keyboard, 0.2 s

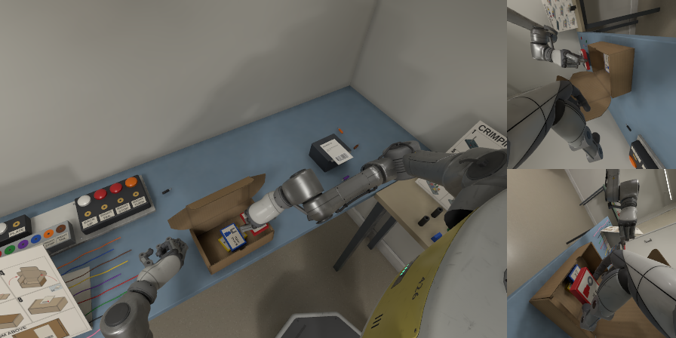R 16 820 428, -24 92 32, -83 -2 -56, 33, tips 14 17 125, 17 83 125, 7 49 68, -12 47 60. L -242 765 322, -42 39 82, -89 0 -46, 30, tips 14 -19 122, 17 -82 124, 6 -47 81, -11 -43 71. Base. Camera 927, 1 79 61, 100 -2 0

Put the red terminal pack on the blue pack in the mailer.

R> a23 f1 s13 e2 x15 L> a1 s1
